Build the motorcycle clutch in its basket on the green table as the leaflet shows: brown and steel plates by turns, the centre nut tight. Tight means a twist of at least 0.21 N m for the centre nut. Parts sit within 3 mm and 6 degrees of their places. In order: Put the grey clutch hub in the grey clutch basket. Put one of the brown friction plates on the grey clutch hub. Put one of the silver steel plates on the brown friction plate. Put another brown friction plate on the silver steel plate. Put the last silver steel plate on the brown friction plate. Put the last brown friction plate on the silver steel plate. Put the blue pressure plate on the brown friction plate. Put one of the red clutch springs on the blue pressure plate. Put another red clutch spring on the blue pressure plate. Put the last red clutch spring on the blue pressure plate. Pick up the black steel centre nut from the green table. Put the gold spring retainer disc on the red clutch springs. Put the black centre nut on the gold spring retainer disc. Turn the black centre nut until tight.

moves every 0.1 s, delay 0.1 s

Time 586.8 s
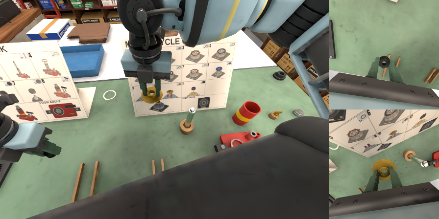C556 R485574311500600500600500491029e565523316 L415591268500600500599500513026e362528217

B500539521
B500539521
B501539521
B501539520
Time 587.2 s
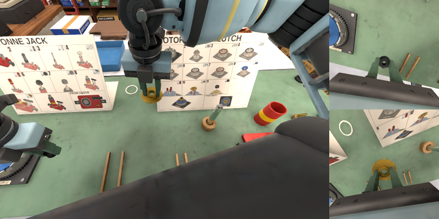C556 R485574311500600500600500491029e565523316 L416591268500600500599500513026e362528217

B500539521
B500539521
B500539520
R500499500 B500538520
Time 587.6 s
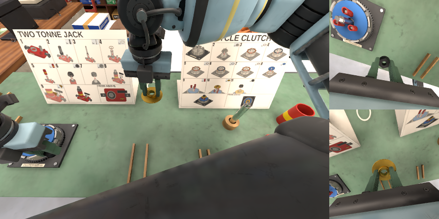C556 R485574311500600500600500491029e562523316 L415591268500600500599500513026e360528216

B501537520
B501536519
B500536519
B500535518
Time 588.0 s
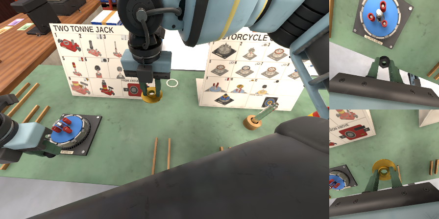C556 R485574311500600500600500491029e565523316 L415591268500600500599500513026e362528217

B500533517
B500531517
B501530516
B501528515
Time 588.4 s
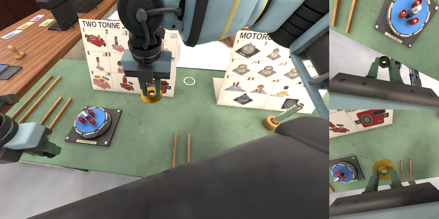C556 R485574311500600500600500491029e564523316 L415591268500600500599500513026e362528217

B500526514
B500525513
B500523512
B501520511
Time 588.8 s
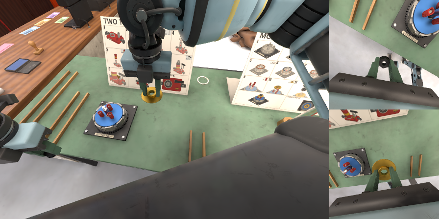C556 R485574311500600500600500491029e564523316 L415591268500600500599500513026e361528217

B501518510
B500516508
B500514507
B500511506
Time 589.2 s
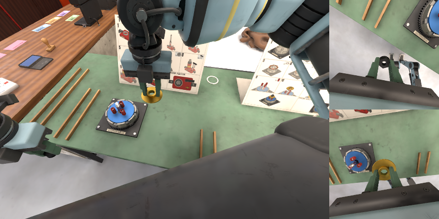C556 R485574311500600500600500491029e563523316 L416591268500600500599500513026e361528216

B500509505
B500506503
B500504502
hold
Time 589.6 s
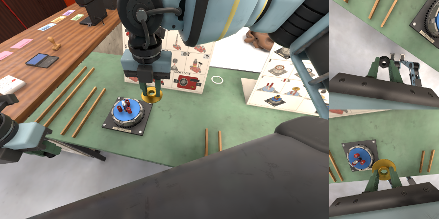C556 R485574311500600500600500491029e562523316 L416591268500600500599500513026e360528216

hold
hold
R488506503e488500500 Le500494500
R474514507500499500500e474505501
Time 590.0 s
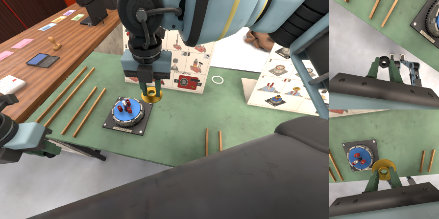C556 R485574311500600500600500491029e562523316 L415591268500600500599500513026e360528216

R463519509e464509500
R458522510500498500500e460511498
R458522511
R460521511501499501500
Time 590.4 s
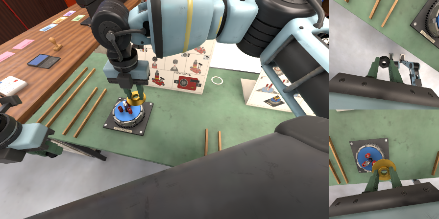C556 R468584315501600499600499493029e547528316 L415592269500600500599500514026e360528216

R468516508501499501500
R477511506
R488506503
R496502501
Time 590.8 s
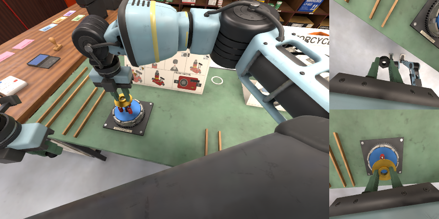C556 R456591319500600500600500494029e533533313 L415592269500600500599500513026e360528216

hold
hold
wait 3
R501508501
R501516501
